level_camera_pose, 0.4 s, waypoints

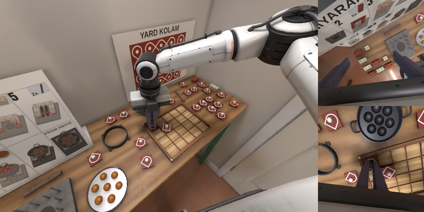R -30 416 311, 0 100 0, 98 0 21, 10. L -470 212 -2, 0 100 0, 96 0 28, 128. Base. Head -16 45. Camera 450, 0 71 71, 100 0 0
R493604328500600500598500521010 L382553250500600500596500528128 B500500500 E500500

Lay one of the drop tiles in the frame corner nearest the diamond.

R493605328500600500598500520040
